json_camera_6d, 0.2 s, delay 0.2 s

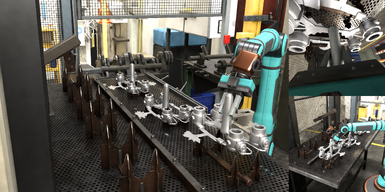R 279 52 1071, -39 90 -19, 77 21 -61, 30. Camera 1480, 1 -95 -31
{"arm": {"position": [0.279, 0.052, 1.071], "rotation": [0.510, 0.383, 0.770, 0.766, 0.206, -0.609], "gripper": 0.030}}

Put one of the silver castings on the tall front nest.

{"arm": {"position": [0.199, 0.010, 1.032], "rotation": [0.509, 0.387, 0.769, 0.765, 0.205, -0.610], "gripper": 0.000}}
